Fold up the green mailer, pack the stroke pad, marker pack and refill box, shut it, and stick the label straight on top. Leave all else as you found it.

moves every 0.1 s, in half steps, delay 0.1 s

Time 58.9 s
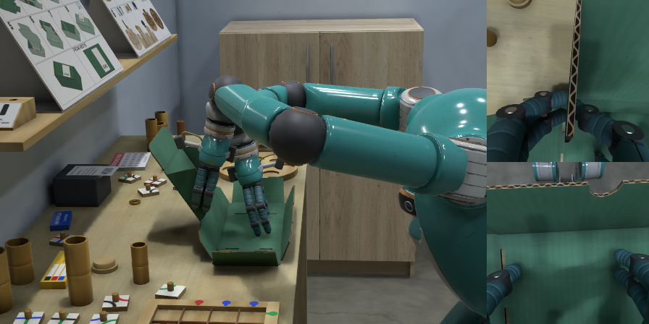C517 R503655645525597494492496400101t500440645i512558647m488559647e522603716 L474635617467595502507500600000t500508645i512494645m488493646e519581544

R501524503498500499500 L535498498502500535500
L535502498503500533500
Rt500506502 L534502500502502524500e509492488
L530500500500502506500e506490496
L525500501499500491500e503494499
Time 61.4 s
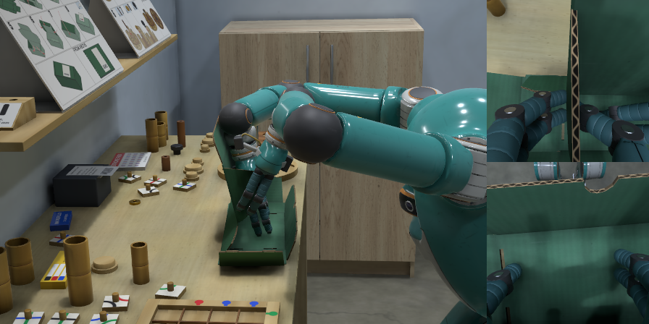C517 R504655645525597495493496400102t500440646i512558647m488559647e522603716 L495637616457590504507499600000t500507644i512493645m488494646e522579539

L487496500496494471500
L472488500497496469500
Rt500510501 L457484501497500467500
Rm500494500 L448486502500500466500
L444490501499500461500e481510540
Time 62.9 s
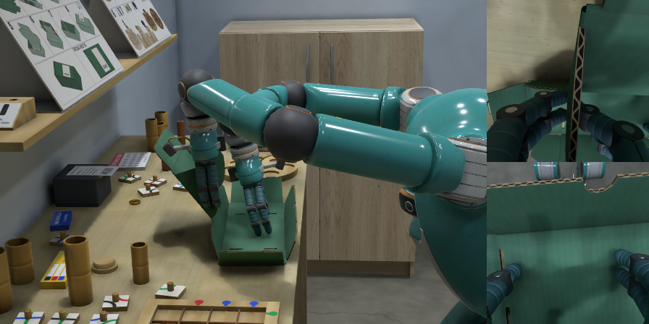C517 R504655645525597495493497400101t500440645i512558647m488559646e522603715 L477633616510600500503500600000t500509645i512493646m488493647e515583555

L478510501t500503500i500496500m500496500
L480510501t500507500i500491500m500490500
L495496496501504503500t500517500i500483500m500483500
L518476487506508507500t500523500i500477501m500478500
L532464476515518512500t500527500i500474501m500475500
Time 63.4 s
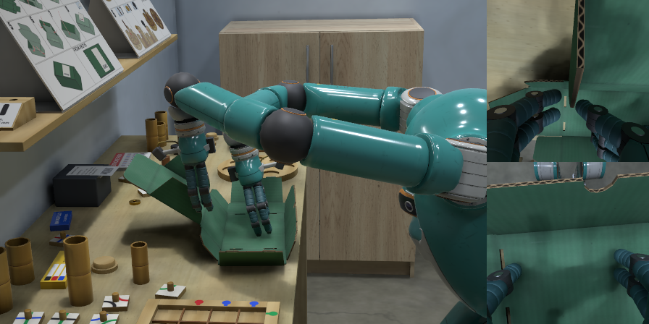C517 R504655645525597495493496400101t500440645i512558647m488559647e522603715 L475632615511599501506498600030t500525646i512478646m488478647e514584556

L535466464522530515500t500519500i500480500m500480500
Rt500511502 L529480457526542516500
Rm500492501 L519496454527552519500
L514508452527556519500t500501500
Rm500491501 L512510451528556517500i500499500e548522416
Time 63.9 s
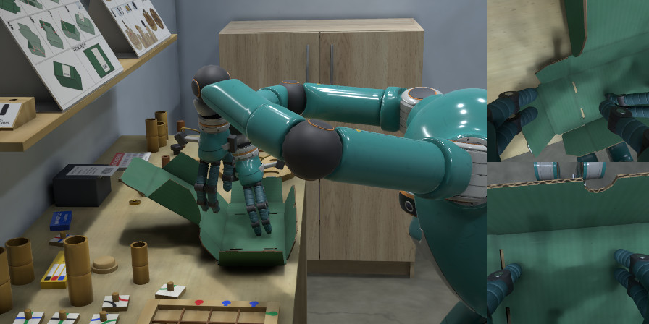C517 R504655645525597495493496400101t500440646i512558647m488559647e522603715 L482627606501598520542481589067t500543646i512459646m488458647e522585536

L511512453530556517500
L505516457529556519500
L497526463528554523500
L487536472528554528500
L478544479529552530500
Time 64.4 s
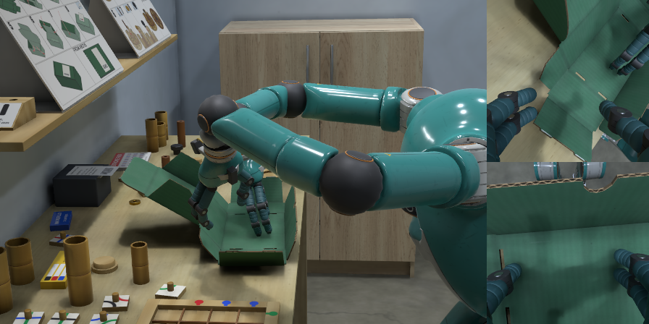C517 R504655645525597495493497400101t500440646i512558647m488559646e522603715 L484632595499589546583475549068t500543646i512458646m488458647e534592516

L474548484529550532500
L471552485530550535500
L471552487530550535500e503542493
L476540489523538525500e496532500
Rm500491502 L487520495510518512500
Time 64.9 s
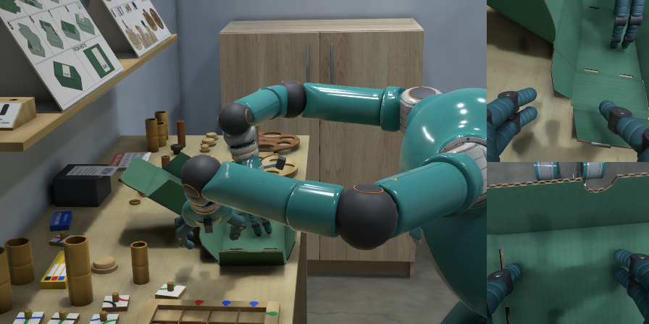C517 R504655645525597495493497400101t500440646i512558647m488559646e522603715 L477645591502571570600498499068t500543646i512458646m488458647e539604510

hold
hold
L497502501500500500500
L497502501
L497508514
L494520538500502500500
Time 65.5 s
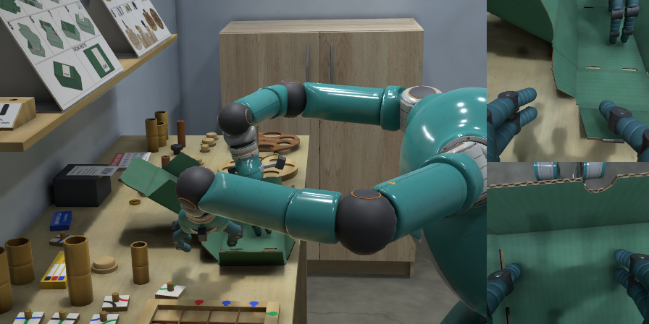C517 R504655645525597495493496400101t500440646i512558647m488559647e522603715 L476645591502571571600500497068t500543646i512458646m488458647e539605510

Rt500512501 L495528554
L502528552
Rm500490501 L518520537
L539510516
L551502502500500500500
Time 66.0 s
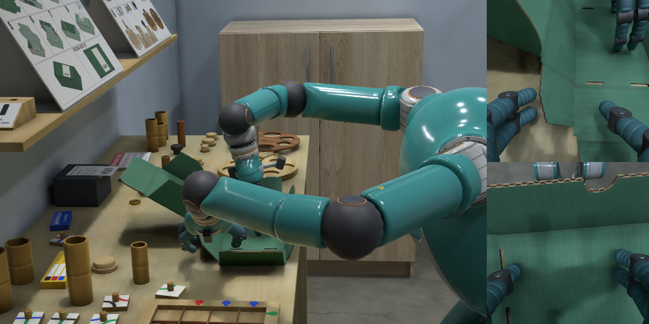C517 R504655645525597495493496400101t500440645i512558647m488559647e522603716 L479651603503571571600500496068t500543646i512458646m488458647e535609514

L554500499
L552500504e527480478
L546498515
L535496528i500504500
Rm500490502 L518498537
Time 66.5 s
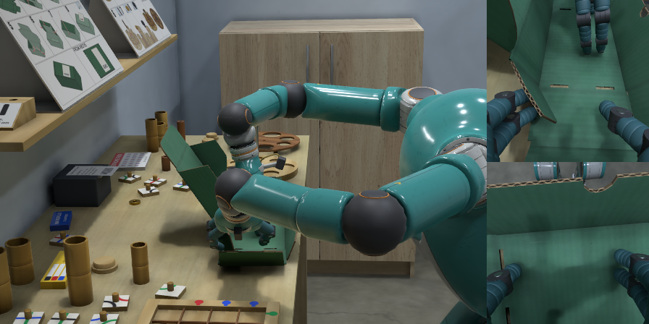C517 R504655645525597495493496400101t500440645i512558647m488559646e522603715 L494650605502571571600500497069t500543646i512455646m488458647e542604508

Rt500512502 L507502543i500504500
L500502545i500504501
L499502544i500504501
L499502542
L498502533i500501500
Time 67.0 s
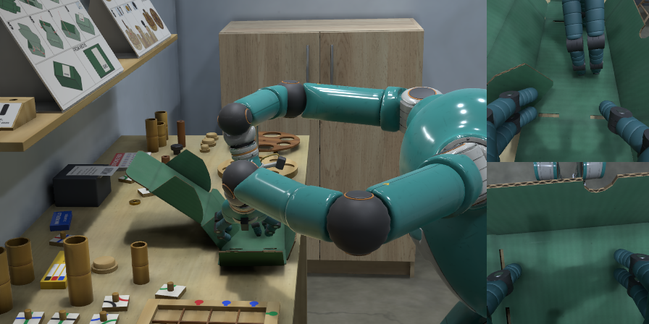C517 R504655645525597495493496400101t500440645i512558647m488559646e522603715 L496650617503571571600500496067t500543646i512460647m488458647e535606513

Rm500489502
L497502484i500499500
L501502445i500498500
L507504419i500497500e555478454
Re500508504 L509502414i500497500e560472454
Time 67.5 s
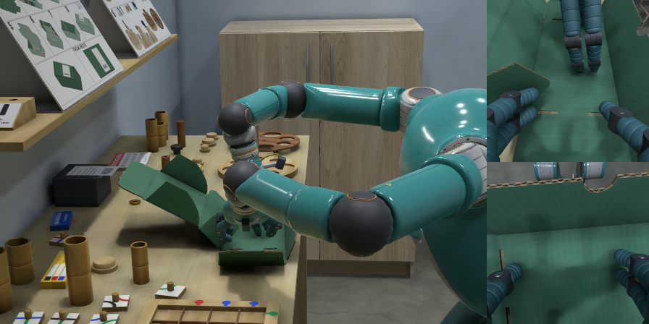C517 R504655645525597495493496400101t500440645i512558647m488559647e522603715 L496650611503571571600500496067t500543646i512460647m488458647e538606511

L522498423
L545490438
L562486453
Rt500512502 L568484461
L554496486
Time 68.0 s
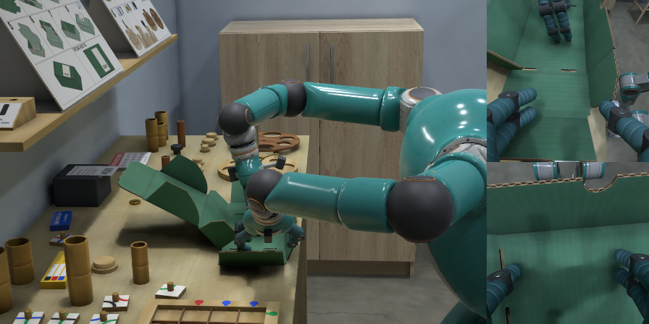C517 R504655645525597495493496400101t500440645i512558647m488559647e522602716 L509647592502570571600501497068t500543646i512458647m488458647e560594499

L531516524
Rm500489501 L502530548
L479528550
L461518535
L447506517
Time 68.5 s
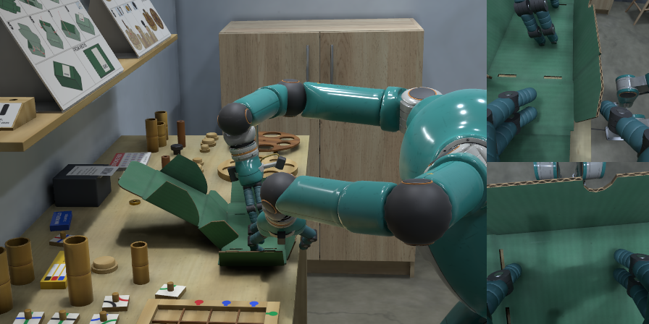C517 R504655645525597495493496400101t500440646i512558647m488558646e522602715 L510652601503570571600500496068t500543646i512458647m488458647e553600501

L443500509e463514520
L444498513
L455498524
L473500537
L488500545t500498500
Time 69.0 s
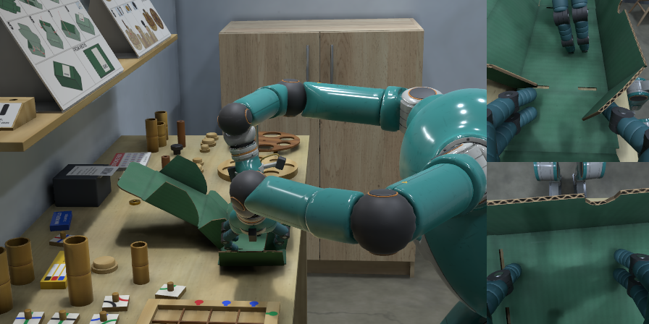C517 R504655645525597495493496400101t500440646i512558647m488558646e522602715 L498652607503571571600500496069t500545646i512458647m488458647e543604507

L495500547t500498500
L498502546
Rt500513502m500489502 L500502545
L502502535t500499500
L500502517
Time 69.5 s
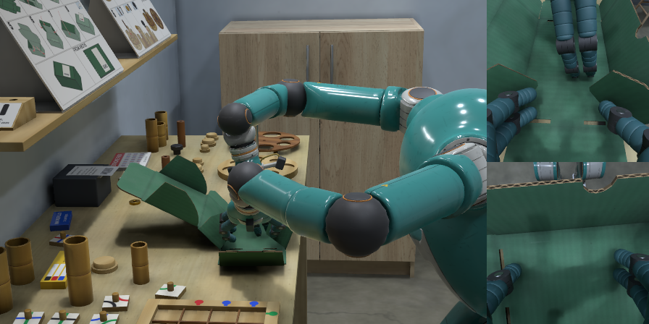C517 R504655645525597495493496400101t500440646i512558647m488558646e522602715 L498652617503571571600500496067t500542646i512458647m488458647e536607512

Rm500489502 L496498488
L494488453
L490482430500502500500t500501500i500499500
L483476425503508499500
L468472431507516498500
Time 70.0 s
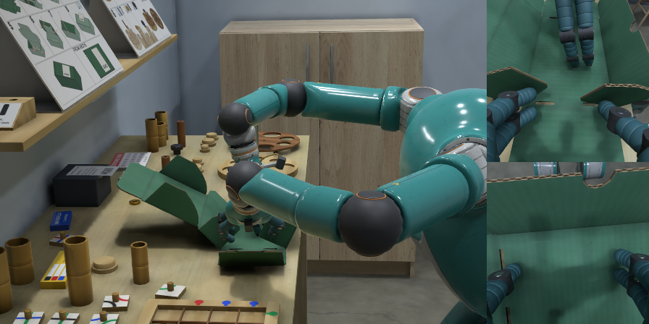C517 R504655645525597495493496400101t500440646i512558647m488558647e522602715 L497648608504570571600500495067t500542645i512458647m488458647e540605509

L449468436514526497500t500501500e492508505
L453474453514526497500e477512517
L474486478
hold
Rt500512501 L499504502500500500500
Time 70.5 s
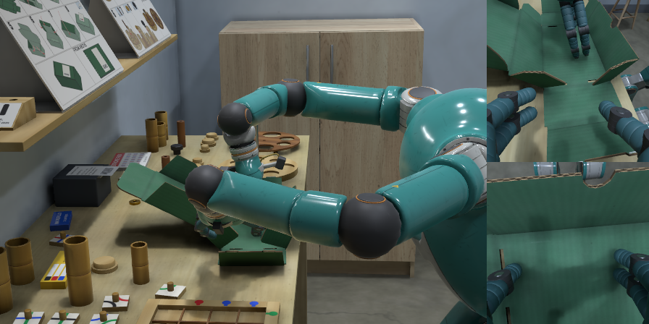C517 R504655645525597495493496400101t500440646i512558647m488558647e522602715 L489642596516564575598500479068t500543645i512457647m488458647e540606509

hold
hold
hold
L496502500
L494504500
L494504500
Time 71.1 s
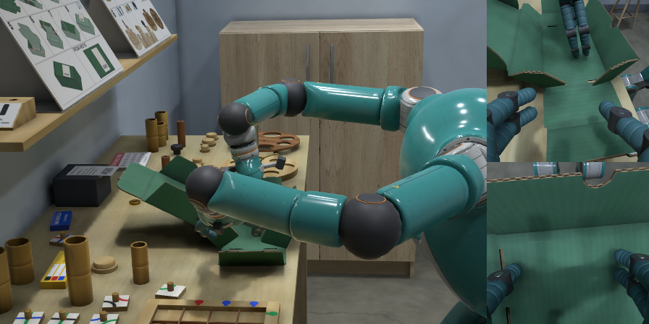C517 R504655645525597495493496400101t500440645i512558647m488558647e522602716 L488642596516564575598500479068t500543645i512457647m488458647e540606509

L496504500
hold
Rm500489501
Lt500504500i500497500m500496500
Lt500512500i500488500m500488500
Rt500512502 Lt500516500i500480500m500480500
Lt500525500i500477500m500477500
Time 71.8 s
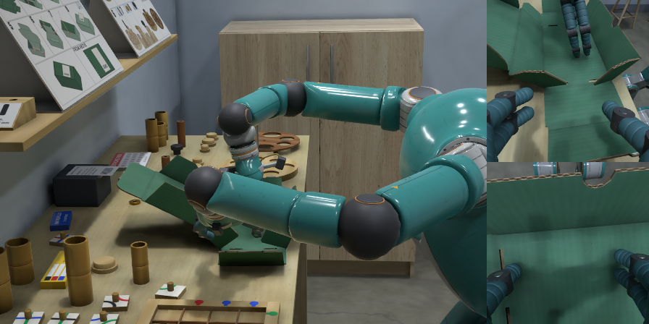C517 R504655645525597495493496400101t500440645i512558647m488558646e522602716 L488642596516564575598500479080t500549646i512452647m488452647e540607509

Lt500527498i500477498m500476498
Lt500529492i500472491m500472491
Rt500512502 Lt500527485i500470485m500470485
Rm500489502 Lt500525482i500472483m500472483
Lt500517486
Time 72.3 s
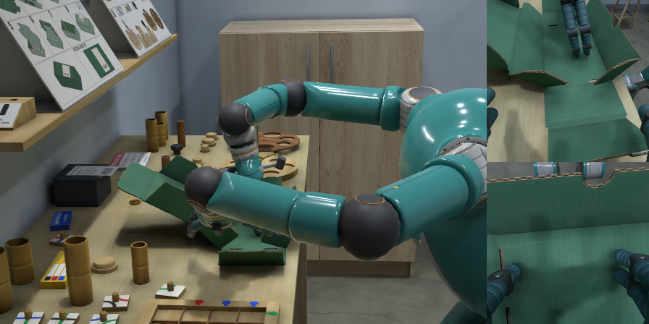C517 R504655645525597495493496400101t500440646i512558647m488558646e522602715 L488642596516564575598500479126t500592634i512408636m488408635e540607509

Lt500510491i500490493
hold
L497504503
L494526521498500499500
L491552541
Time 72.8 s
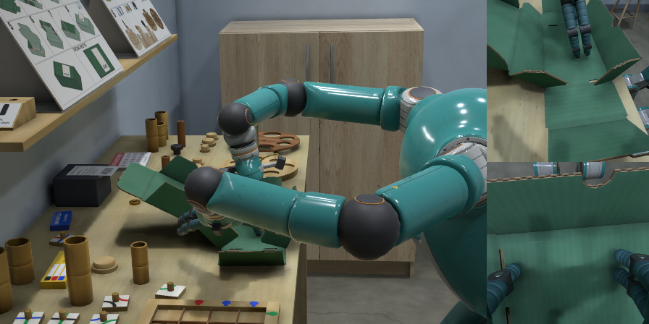C517 R504655645525597495493496400101t500440646i512558647m488558647e522602715 L488643597516564575598500479126t500602626i512398629m488399630e540607509

L493558548
L497550544500498500500
L499538542
L501526543
L510516536
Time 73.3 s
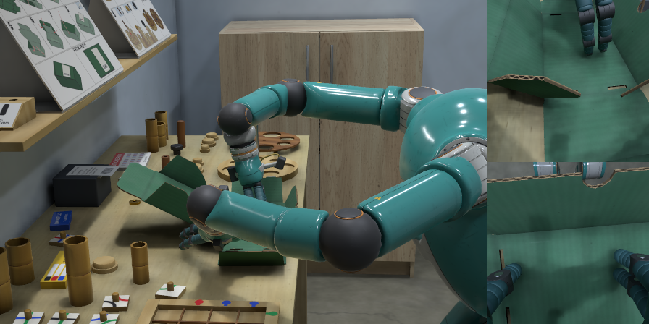C517 R504655645525597495493496400101t500440646i512558647m488558647e522602715 L488656609516564575598500479126t500602625i512398628m488399630e534614514

L520508527e497496503
L530504517e507490492
L536498511502498501500e514492486
L543498512504496500500e520492480
L539496515505492498500
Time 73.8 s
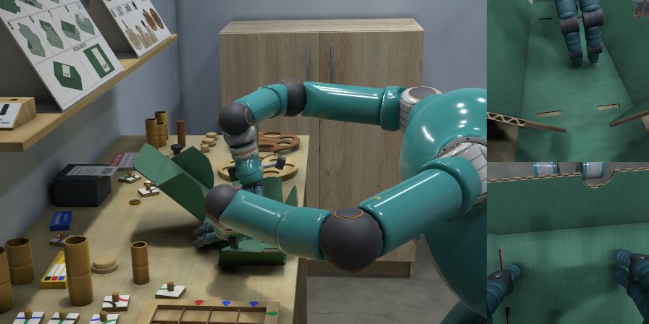C517 R504655645525597495493496400101t500440646i512558647m488558647e522602715 L495656614515564576598500481126t500602625i512397628m488399630e534614514

L530498524507482498500
L518498532507474498500
L507498526505482498500i500501501
hold
hold
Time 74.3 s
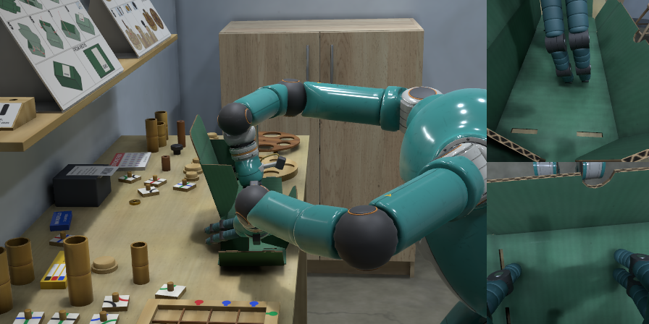C517 R504655645525597495493496400101t500440646i512558647m488558647e522602716 L501655619502559581600499498126t500602625i512397628m488399630e539611510

L500502506499504502500
Li500502502
hold
Rm500490501 Lt500497503m500504502
L499500504t500488510i500502501m500513508
L497498503500504500500t500488510m500513508
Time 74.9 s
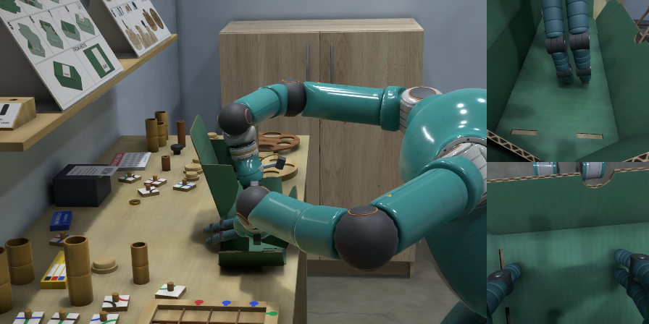C517 R504655645525597495493496400101t500440646i512558647m488558647e522602716 L501655619502559581600500498126t500601627i512396627m488402631e539611509

L495498502t500488509m500512508
Rt500512501m500490502 L493496502t500503498m500511508
L493496502499502502500t500499500i500502501m500501500
L493496502t500497501i500503502m500502500
Rm500490502 L494496500502502501500t500493505i500504503m500503501
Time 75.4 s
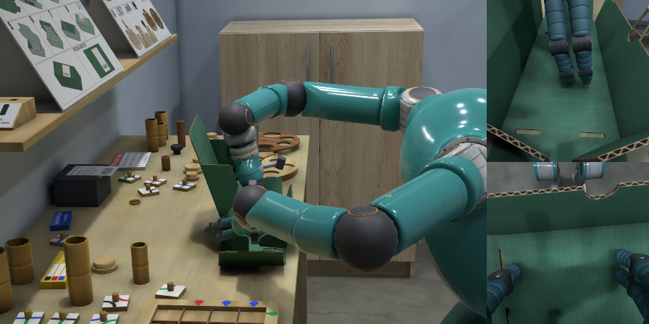C517 R504655645525597495493496400101t500440645i512558647m488558647e522602716 L500654619503558581600500497126t500592633i512402631m488413638e539611510

L494496498t500495504m500504502
L494498498t500498502m500502502
L493498497500500500500t500499501i500503502m500502501
L493498497t500499501i500503502m500502501
L493498497m500503501
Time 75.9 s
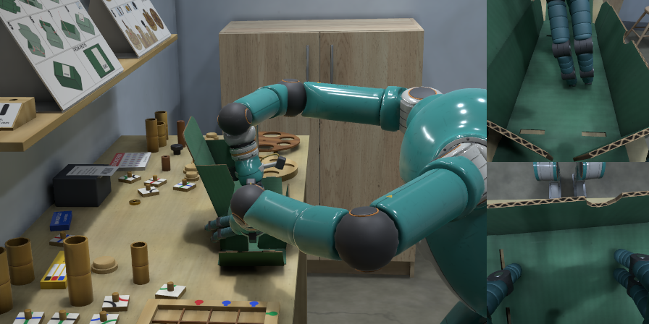C517 R504655645525597494493496400101t500440645i512558647m488559647e522602716 L499653618503557582600500496126t500589636i512404633m488416640e539612509

L493498497502500501500t500498501m500502501
L493496497i500503501
Rt500511502 Lt500498501i500503502m500501501
L498500499
Lt500498501
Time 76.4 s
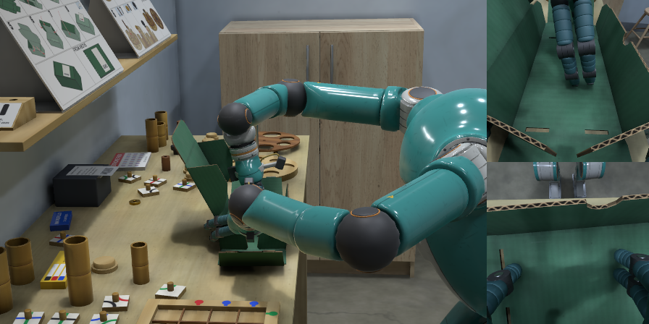C517 R504655645525597494493496400101t500440645i512558647m488558647e522602716 L498652618503556583600501496126t500588637i512406634m488418641e540612509

hold
Rm500490501
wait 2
Rt500512502 L499502502i500502501
hold
Lt500501500m500502501
hold
Lt500500501m500503501
R502504501499500502500t500504502i500507500m500498502 Lt500498501m500503502
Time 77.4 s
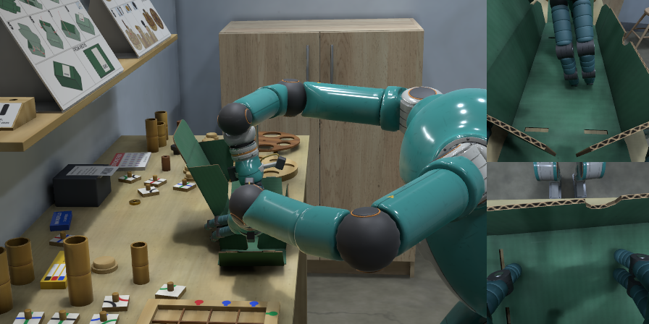C517 R504655645525597495493496400101t500440646i512558647m488558646e522602715 L498652618503556583600500496126t500588637i512407634m488418641e540612509

R506462500501498509500t500493503i500516500m500508503 Li500502501m500504502
R513418505503496516500t500480497i500523496m500521498
R515392510503496520500t500472491i500526489m500532489e515432512 Lt500498501i500504502m500501500
R516412532499500519500t500469482i500524486m500530484e525444537 Lm500501501
R513450569491508512500t500477485m500522486e542476582 Lt500497502i500504503m500502501
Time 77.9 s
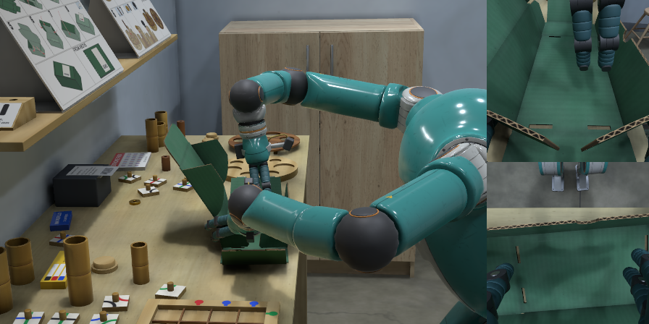C517 R506640646514599498495498400126t500426645i512579644m488575646e524593717 L498652618503556583600500496126t500587638i512408635m488421643e540612509

R512478600485514507500t500487490e561500612 Lt500497502m500504502
R515490610482514504500t500494495e578504618 Lt500496503i500504503m500505503
R515492608482514504500 Lt500495503i500506503m500506503
R514492606483516505500 Lt500494503i500507503m500507503
R510496600482522502500 Lt500492504i500507504m500509504
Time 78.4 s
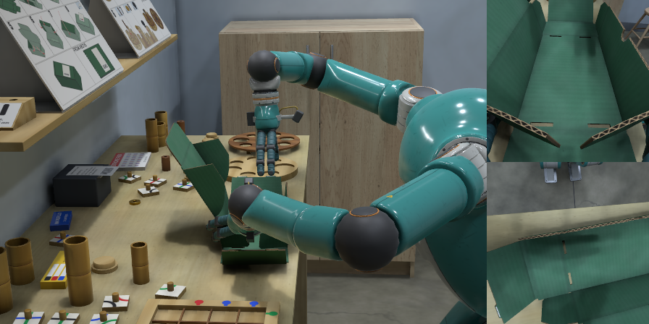C517 R509632673504598482483482403126t500403630i512596633m488596632e547591750 L498652618503556583600500497126t500584640i512413638m488424645e540611509

R504504587479532492500 Lt500491505i500507504m500512504
R496512563478542483500 Lt500491504i500506503m500512504
R488520527479550475500 Lt500490504i500507503m500513504
R482526504480556469500 Lt500489504i500507503m500513504
R480528497478556468500 Lt500489505i500506503m500513505
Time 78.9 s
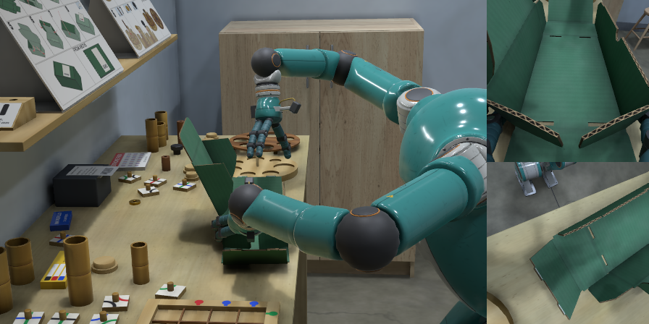C517 R509634690505593463451470418126t500403629i512596632m488596632e562592760 L498652618503556583600500496126t500579642i512421642m488429647e540611509

R481528495478556468500e507508505 Lt500485506i500509505m500518504
R482528496480556467500 Lt500488505i500504503m500514503
R481526495480556469500 Lt500491504i500501502m500511502
R482528496480554469500 Lt500492503i500499500m500508501
R482528496480554469500 Lt500493503i500499500m500505501
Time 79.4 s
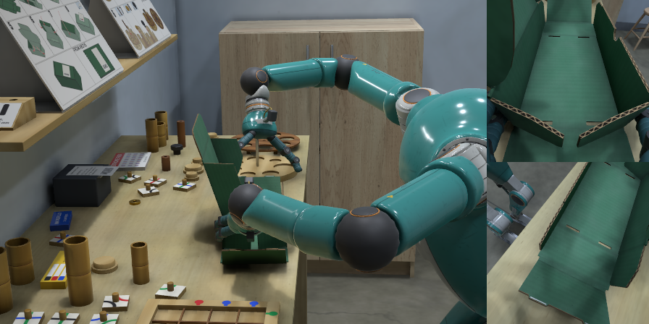C517 R504641688506581442410480461126t500403629i512596632m488596632e564596762 L498652618503556583600500496126t500578644i512426646m488430647e540611509

R482528496480556469500 Lt500494503i500499500m500504501
R486522497484546475500 Li500499500m500504501
R494512500492522486500 L498502499500498500500i500499499m500503501
R498504499497506497500 Lt500495502i500499499
Lm500503501
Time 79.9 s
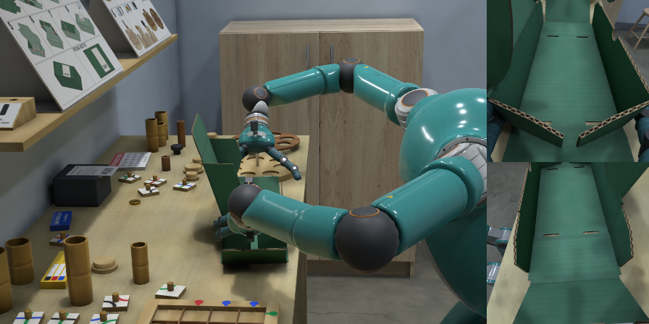C517 R500647687498571429400501503126t500403629i512596632m488596632e567598764 L498652618503556583600500496126t500578644i512423645m488428646e540612509

Li500499500
R498508495500496500500 Li500498500
R489526483500494500500 Li500499500
R483534470500494500500e467516486
R489526462
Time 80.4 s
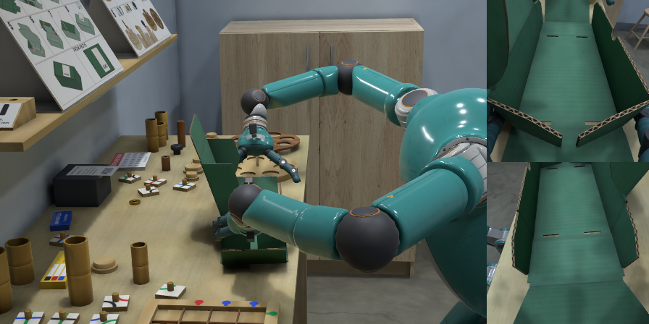C517 R498650684500570429400501501126t500403629i512596632m488596632e563601762 L498652618503556583600500497126t500577644i512420644m488427646e540611509

R498514465 L500502500
R501508481 Lt500496502
R500502496
hold
hold
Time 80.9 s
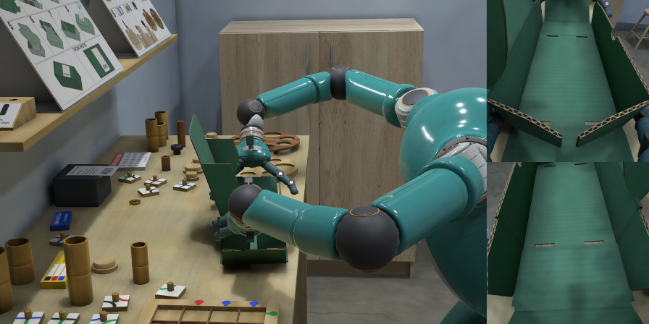C517 R498653679500570429400500500126t500403629i512596632m488596632e560602761 L498652618503556583600500497126t500577644i512420644m488427646e540611509

R499498502t500506505i500492505m500492505
R499496502t500511509i500488508m500487508
R499494502i500488508m500488508
R501494503t500511508i500488508m500489507
R501496503t500511507i500488507m500489507
R499496502t500511507i500488506m500489506
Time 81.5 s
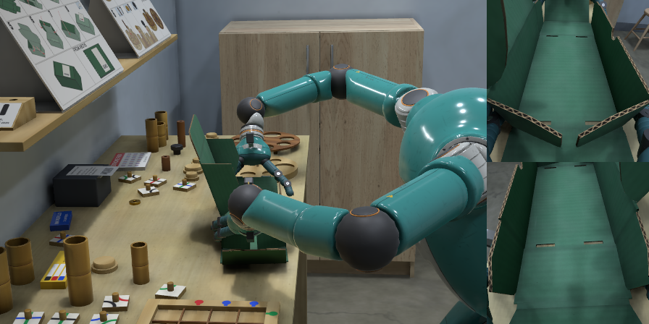C517 R498652679500570429400500500126t500415639i512583641m488583641e560601761 L498652618503556583600500497126t500577644i512420643m488427646e540611509

R499496502t500510505i500501499m500489504
R499496502t500509503m500489502
R501494503t500508501i500506497m500488501
R501494503m500499501
Rt500505500
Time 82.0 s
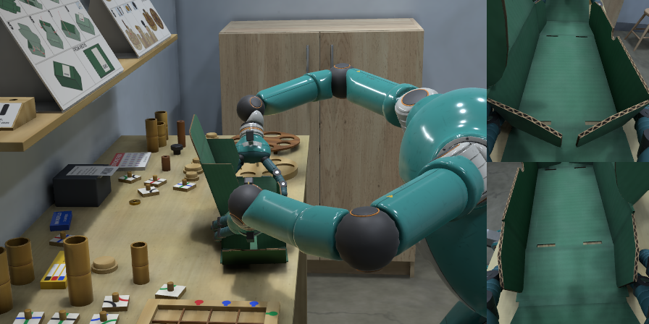C517 R498651680500570429400500500126t500430645i512582642m488567646e561601761 L498652618503556583600500497126t500577644i512420644m488427646e540611509

Rt500510500
R499500497t500510500
R499498497t500503502i500496502m500493502
R499498497t500508504i500488505m500482504
R499498497t500519505i500480507m500473505
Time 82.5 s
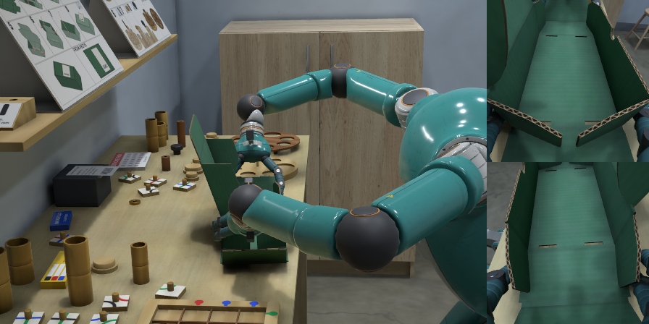C517 R498650680500570429400500500122t500437646i512581643m488570647e561601761 L498652618503556583600500497126t500577644i512420643m488427646e540611509

R500500496t500525503i500480506
Rt500523500i500480505m500480500
R501500498t500518498i500486504m500486499
R501498498t500512497i500489503m500488498
R500498496t500506497m500493498
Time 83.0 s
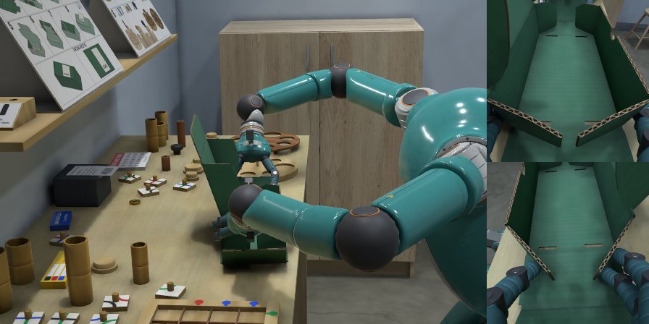C517 R498650679500570429400500500070t500462649i512556651m488543650e560601761 L498652618503556583600500497126t500577644i512420644m488427646e540611509

R500500494t500501497i500492499m500496497
R500500494i500492497
R501500492t500506497i500487495m500492497
R501500492t500503499i500494497m500497499
R500502494t500503499i500496498m500497499
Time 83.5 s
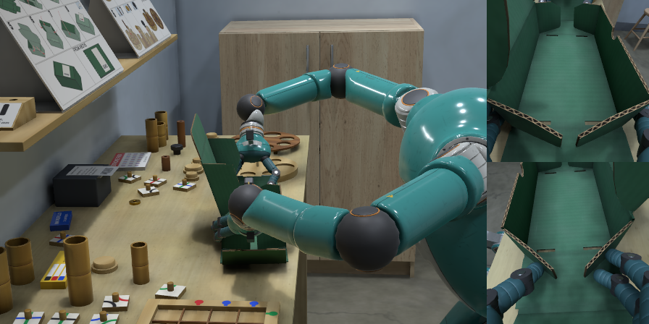C517 R498650677500570429400500500055t500467645i512546647m488533646e560601760 L498652618503556583600500496126t500577644i512420644m488427646e540611509

R500502494t500505499i500496499m500496500
R499500491t500505500
R499500491i500495500
R500500489t500503500i500494500m500497500
R501500479t500503500i500493500m500497500
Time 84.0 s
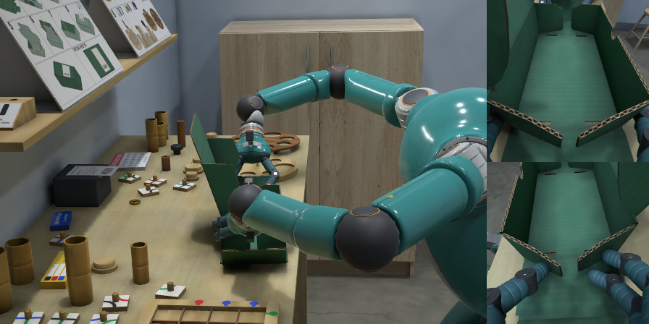C517 R497650676500570429400501500049t500471645i512545647m488529646e559601760 L498652618503556583600500497126t500577644i512420644m488427646e540611509

R501500468t500504500i500492500m500497500
R501500464i500492500m500497500
R499502463t500503499i500492499
R499502461t500503499i500493499m500497499e480498486 Le500500500
R501500464t500500499i500497500m500500499
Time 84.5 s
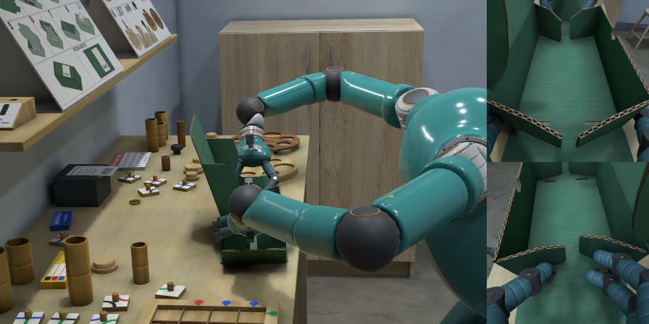C517 R497650668500570429400501500037t500476644i512534646m488526646e555602758 L498652618503556583600500497126t500577644i512420643m488427645e540611509

R499500478t500497500m500502500
Rt500495501i500502500m500504501
R501500498t500494501i500503500m500504501
Rt500495502m500503501
R500500500t500495502i500504501
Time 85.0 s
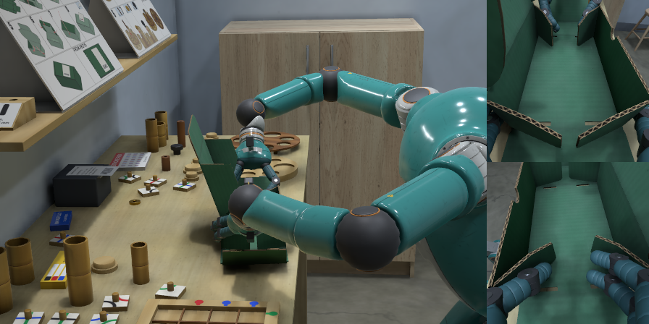C517 R498650664500570429400500500040t500473644i512533646m488528646e553602756 L498652618502556583600500497126t500577644i512420643m488427645e540611509

Rt500496501m500502500
hold
Rt500497500
hold
R500498506
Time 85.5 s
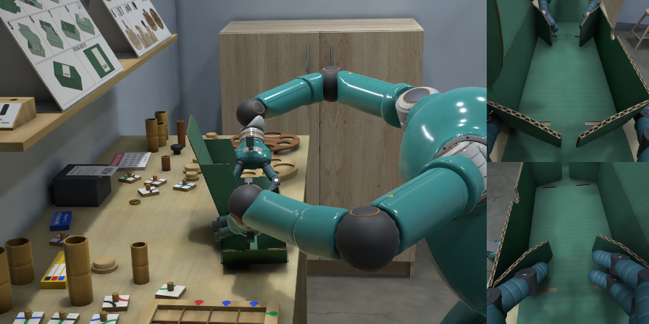C517 R498650664500570429400500500045t500470645i512534647m488530646e553602756 L498652618503556583600500497126t500577644i512419643m488427645e540611509

R500490534i500501500m500501501
R499478566501498503500t500497501i500499500
R501466584502492507500i500498500m500502501
R500460585501484513500m500501500
R498450585501472526500t500499500
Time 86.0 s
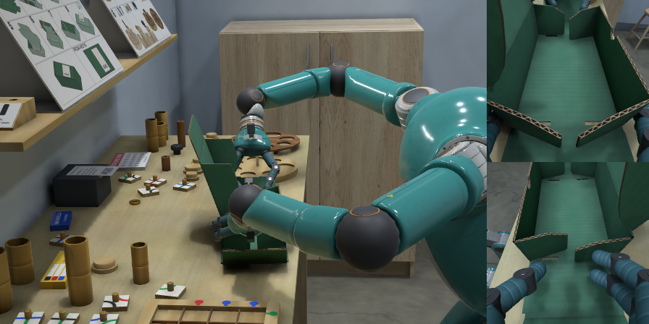C517 R498644678500571429400496496049t500467646i512534647m488532647e559600760 L498652618503556583600500497126t500577644i512420643m488427645e540611509

R500446579502460535500
R499458566502454541500
R499478549503452544500
R500496534503450544500e507498503
R499508525503450544500e504500501
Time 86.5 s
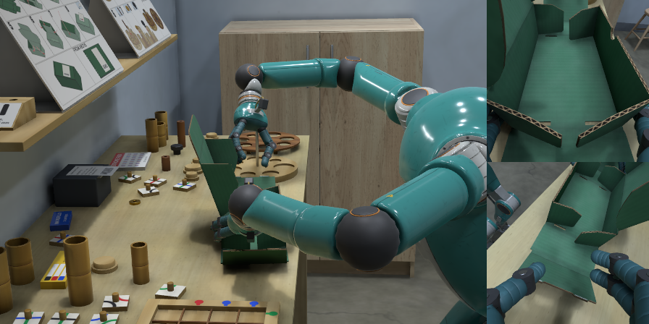C517 R498635697502573432420460455049t500467646i512533647m488532647e567596763 L498652618503556583600500497126t500577644i512420643m488427645e540611509

R499512521503452544500e504502501
R499512519503452544500e506502502
R501512520502450546500
R501512522502450546500
R499514521503452544500
